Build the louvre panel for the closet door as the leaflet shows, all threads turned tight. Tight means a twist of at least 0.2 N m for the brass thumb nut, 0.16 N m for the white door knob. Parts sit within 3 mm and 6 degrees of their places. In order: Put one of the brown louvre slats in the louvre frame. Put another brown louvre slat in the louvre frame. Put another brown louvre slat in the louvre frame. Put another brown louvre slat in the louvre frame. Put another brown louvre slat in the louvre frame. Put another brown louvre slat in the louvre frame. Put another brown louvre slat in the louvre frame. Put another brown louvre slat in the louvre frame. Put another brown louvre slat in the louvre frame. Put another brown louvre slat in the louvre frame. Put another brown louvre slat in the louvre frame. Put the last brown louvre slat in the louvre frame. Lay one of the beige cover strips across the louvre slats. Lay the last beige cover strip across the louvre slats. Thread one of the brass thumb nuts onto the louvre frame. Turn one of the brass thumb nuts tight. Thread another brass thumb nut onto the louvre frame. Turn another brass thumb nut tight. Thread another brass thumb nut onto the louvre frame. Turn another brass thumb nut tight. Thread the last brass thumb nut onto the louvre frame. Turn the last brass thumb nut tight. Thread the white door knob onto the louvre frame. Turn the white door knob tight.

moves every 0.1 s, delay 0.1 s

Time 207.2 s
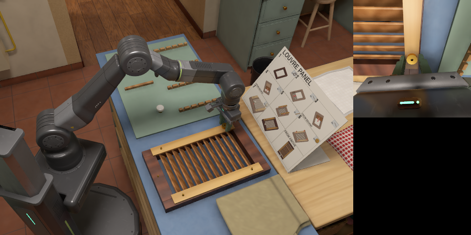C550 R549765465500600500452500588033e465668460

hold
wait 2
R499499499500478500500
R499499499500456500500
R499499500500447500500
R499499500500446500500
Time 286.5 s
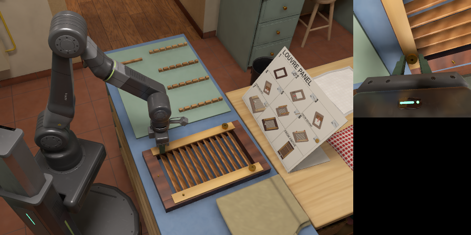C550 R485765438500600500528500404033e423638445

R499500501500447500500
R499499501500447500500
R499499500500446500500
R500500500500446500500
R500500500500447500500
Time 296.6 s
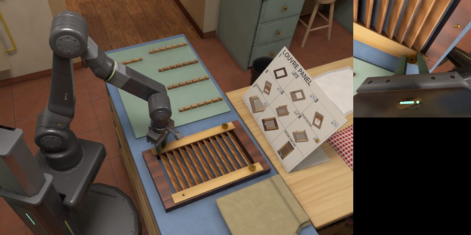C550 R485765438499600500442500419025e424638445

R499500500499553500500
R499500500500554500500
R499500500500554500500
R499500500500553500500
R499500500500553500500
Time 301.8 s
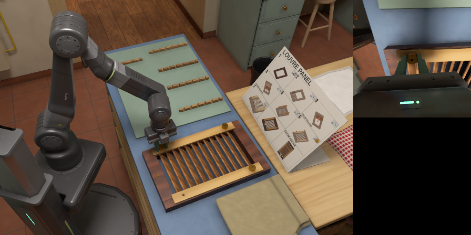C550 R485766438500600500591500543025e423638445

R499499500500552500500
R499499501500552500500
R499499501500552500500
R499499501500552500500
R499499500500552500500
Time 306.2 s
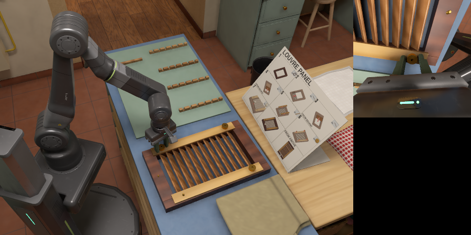C550 R485766438500600500421499439033e424638445

R499499500500447500500
R499500501500447500500
R499500501500447500500
R499499500500447500500
R499499500500447500500
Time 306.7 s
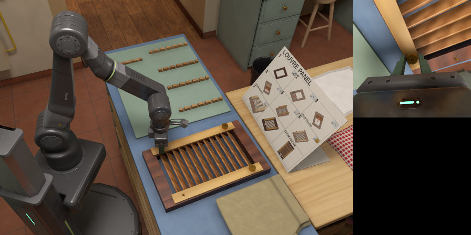C550 R485766438500600500518500402033e424638445

R499500500500447500500
R500500500500446500500
R500499500500446500500
R499499501500447500500
R499499501500447500500
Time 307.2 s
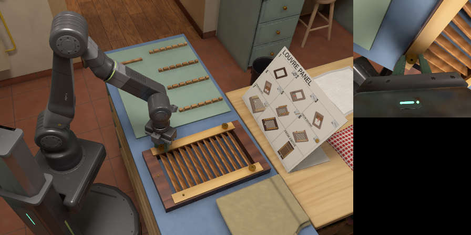C550 R485766438500600500593500463033e424638445

R499500500500447500500
R499500500500447500500
R499500500500447500500
R499499501500450500500
R499499501500465500500
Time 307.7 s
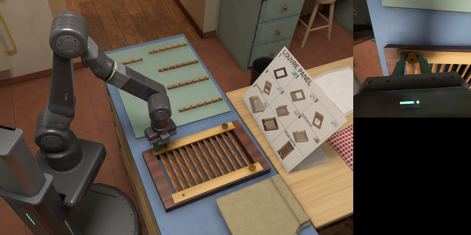C550 R485766438500600500582500558033e424638445

R499499500500482499467
R499500500500492499500
R499500500500497500500
hold
R499499500500500500500
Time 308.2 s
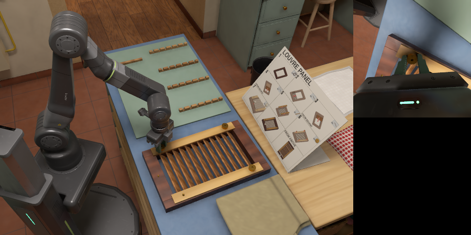C550 R485766438501600500556500583026e423638445

hold
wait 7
R499499500500522500500
R499499500500544500500
R499499500500552500500
R499499500500553500500
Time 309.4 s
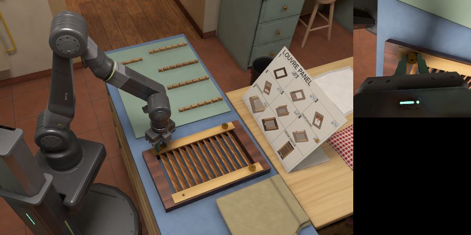C550 R485766438500600500579500561025e423638445

R499499499500554500500
R499499499500554500500
R499499500500553500500
R499499500500553500500
R499499500500554500500
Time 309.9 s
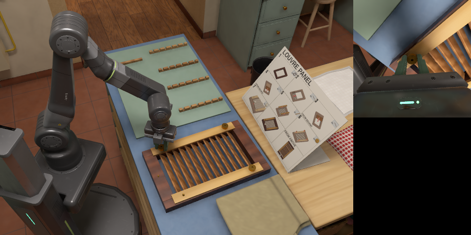C550 R485766438500600500594500466025e423638445

R499499500500554500500
R499499500500553500500
R499499500500553500500
R499499500500554500500
R499499500500554500500
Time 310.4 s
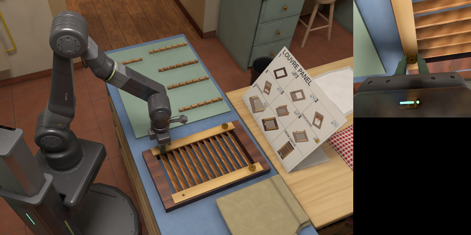C550 R485766438500600500522500402025e424638445

R499499500500553500500
R499499500500553500500
R499499500500553500500
R499499500500554500500
R499499500500554500500
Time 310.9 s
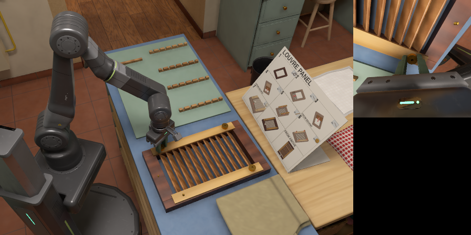C550 R485766438500600500430500429025e424638445

R499499500500551500500
R499499500500538500500
R499499500500524500500
R499499500500517500500
R499499500500516500500
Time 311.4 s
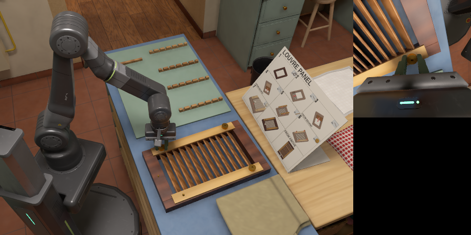C550 R485766438500600500400500499025e424638445

R499499500500516500500
R499499500500516500500
R499499500500517500500
R499499500500517500500
R499499500500517500500
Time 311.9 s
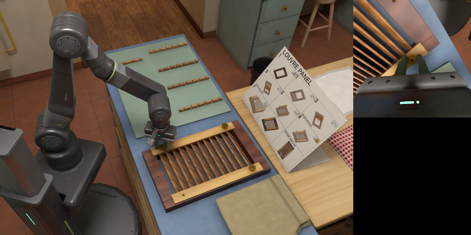C550 R485766437500600500404500529025e424638445

R499499500500517500510
R499499501500513500507
R499499501500508500500
hold
hold
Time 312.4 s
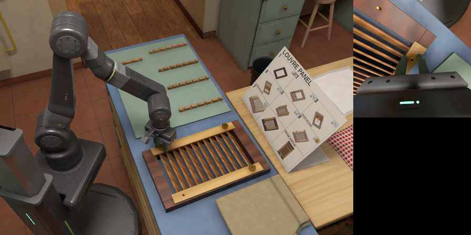C550 R485766437500600500414500550031e424638445

hold
hold
hold
R499483501
R497468505500498500509
R490469519500490500500
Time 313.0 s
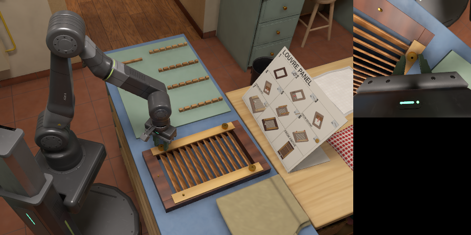C550 R485761438500600500414500551033e421637445

R484481534500482500500
R481492545500478500500
R479499549500476500500
R478503550500475500500
R477503550500475500500
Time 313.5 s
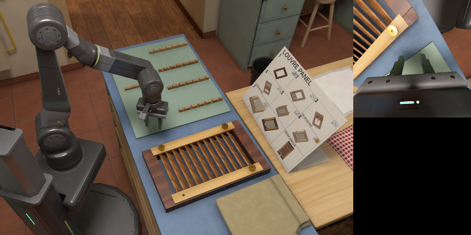C550 R476754459500600500401500517042e409634448

R478503550501475500500
R478503550501475501500
R478504550501475501500
R478503550501475500500
R478503550501475500500
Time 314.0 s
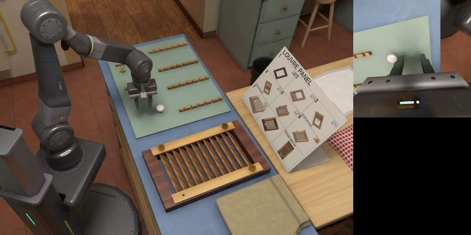C550 R465756486500600500405500470042e405634455

R478503550500475500500
R479503550500475500500
R479503550501475501500
R478504550501475501500
R478504550501475500500
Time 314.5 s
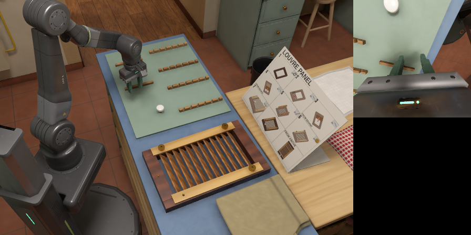C550 R453758513500600499429499430042e403636466

R478503550501475500500
R479503550501475500500
R479503549500475500500
R479503549500475500500
R479503549501476501500
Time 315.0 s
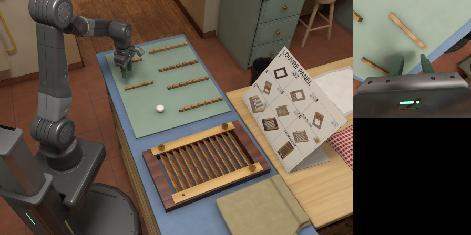C550 R443759537501600499464500407042e402640480

R480504546501477501500
R484507535501482500500
R489510523500488500500
R495507511500494500500
hold
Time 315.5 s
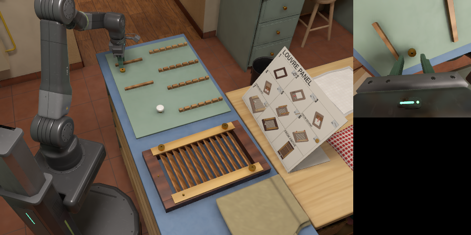C550 R433763560500600499501499400042e400647495

R500500499501500500500
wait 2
R500499499
hold
R500499498
R501499498
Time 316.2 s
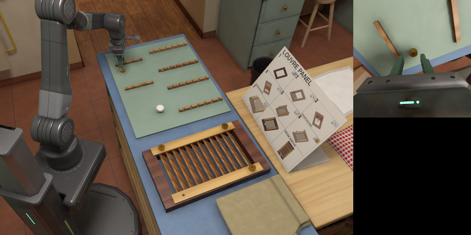C550 R433764560500600500502500400042e400647495

hold
hold
hold
R499510498500499500500
R498521497500498500500
R498524497
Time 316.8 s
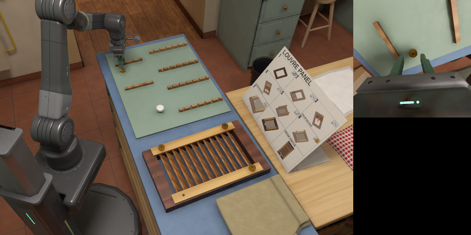C550 R433765559500600500502500400042e400648496

R499519498501499500460
R500510499501500500460
R500503499500500500460
R500500499500500500473
hold
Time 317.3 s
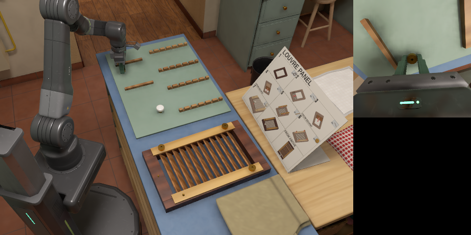C550 R433774559500600500504500400025e401651500

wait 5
R499481499
R500462498
R502450494500498500500
R505452488500495500500
R511466473500488500500
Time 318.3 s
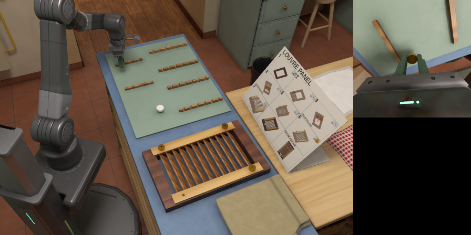C550 R434760558500600500505500400025e399646492

R517482459500482500500
R521493451500480500500
R521498449499479500500
R521500449499478500500
R521500449499478500500
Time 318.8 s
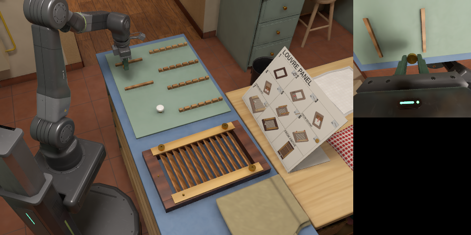C550 R443751537500600501536501407025e400638475

R521500449500479500500
R521500450500479499500
R521500450500478499500
R521501450499478500500
R521501450499478500500
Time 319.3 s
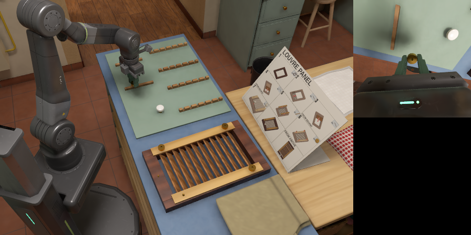C550 R454751510500600501570501429025e401634461

R522500450499478499500
R522500450500478499500
R521500450500478499500
R521500450499478499500
R522500450499479499500
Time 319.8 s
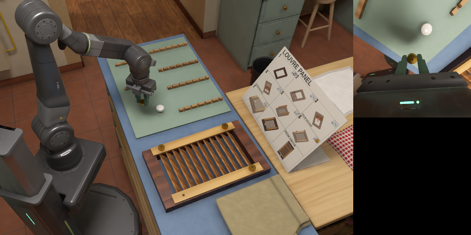C550 R466752482499600501593501463025e402633452

R522500450499479500500
R522500450499478500500
R522500450499478499500
R522501450499478499500
R522501450499478500500
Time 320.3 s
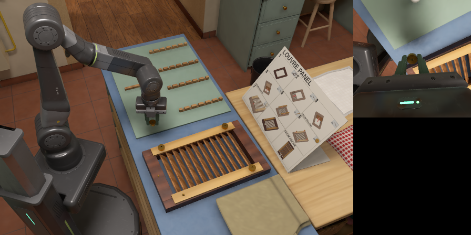C550 R477752455500600501600500503025e407633447

R522500450499478500500
R521500450500478500500
R521500450500479499500
R522500450499479499500
R522500451499478499500
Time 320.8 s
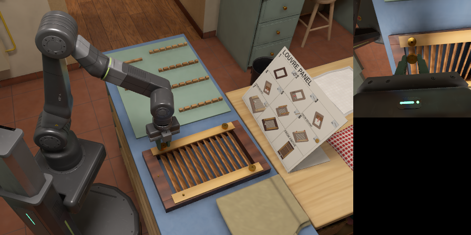C550 R488752430499600501592500539025e418636441

R522500451499478500500
R522500450499478500500
R521501451499478500500
R520501453500479499500
R516500462500483499500
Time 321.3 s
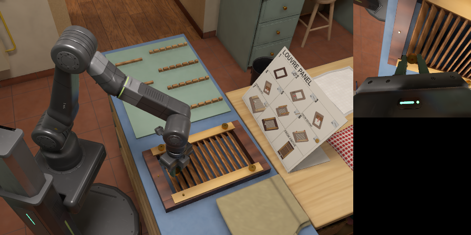C550 R501753400499600500566500575025e431641431

R512499472499488500500
R506499486499493500500
hold
hold
R499499501
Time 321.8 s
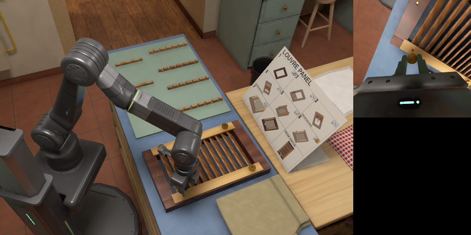C550 R506753387500600500550500587025e437645425

hold
hold
R499500502
R499500503
hold
hold
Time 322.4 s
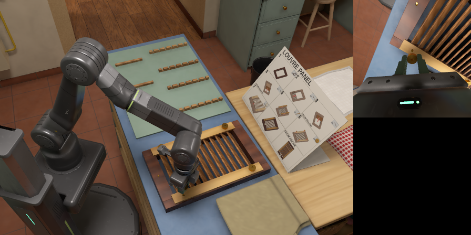C550 R506753388500600500550500586025e437645425

hold
R499511501
R499523500
R499524500
R499517501
R499511501
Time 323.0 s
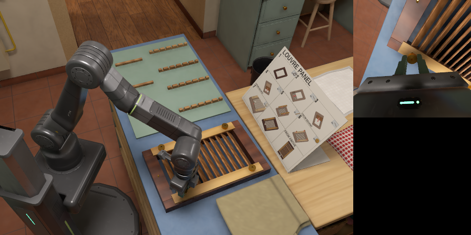C550 R506761388500600500550500586025e440647424

R499508501
hold
R499500501
hold
hold
R499500501500523500500
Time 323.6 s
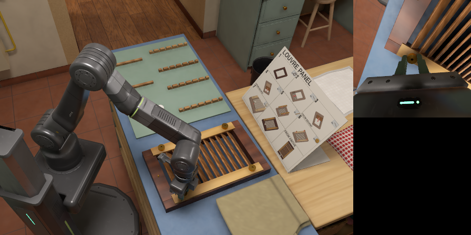C550 R506764388500600500550500586025e442648423

R499500501500546500500
R499500501500554500500
R499500501500554500500
R499500501500554500500
R499500501500554500500
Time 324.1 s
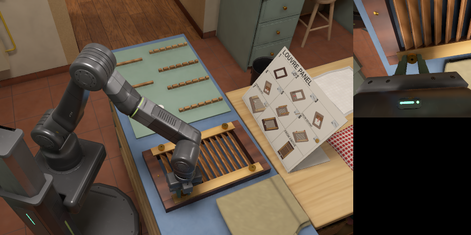C550 R506764388500600500595500530025e442648423

R499500501500555500500
R499500501500555500500
R499501501500555500500
R499501501500554500500
R499501501500554500500
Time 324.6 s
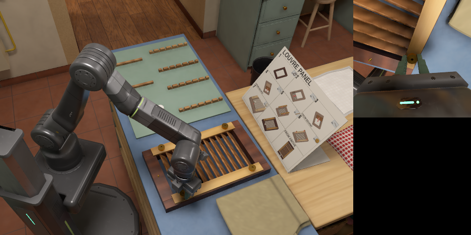C550 R506764388500600500575500434025e442648423

R499501501500555500500
R499501501500555500500
R499501501500555500500
R499501501500554500500
R499501501500554500500
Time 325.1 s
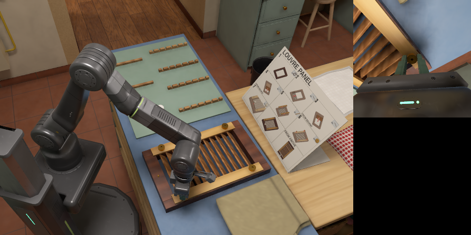C550 R506764388500600500472500404025e442648423

R499501501500555500500
R499501501500555500500
R499501501500554500500
R499501501500554500500
R499501501500555500500
